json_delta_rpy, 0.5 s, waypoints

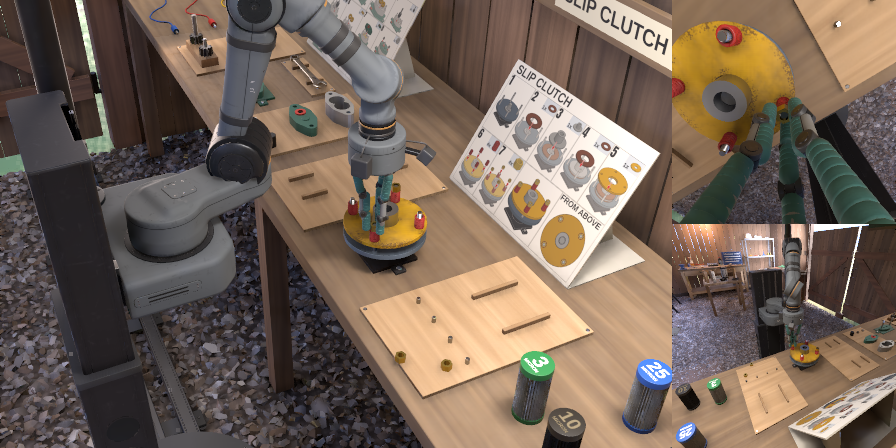R 427 -68 116, 1 0 -100, 13 -99 0, 16. Base. Camera -142 -1132 1027, 33 72 -60, 91 -42 -1

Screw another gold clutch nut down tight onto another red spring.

{"arm": {"position": {"x": 0.3, "y": -1.9, "z": 0.3}, "rotation": {"roll": -0.2, "pitch": -0.1, "yaw": -0.8}, "grip": 0.24}, "base": {"forward": 0.0, "left": 0.4, "turn_left": 0.0}}
